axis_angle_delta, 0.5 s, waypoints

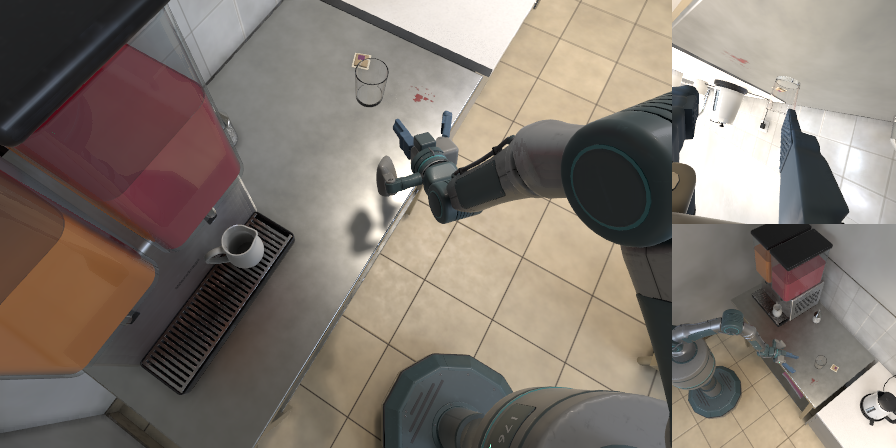R 616 -441 109, 69 -59 -41, 65 76 0, 90. Camera 466 51 842, 19 -29 -94, -85 -53 -1

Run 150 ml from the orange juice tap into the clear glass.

position: 4.0 -1.1 -0.5; rotation: 0.07 0.06 1.00 1.0
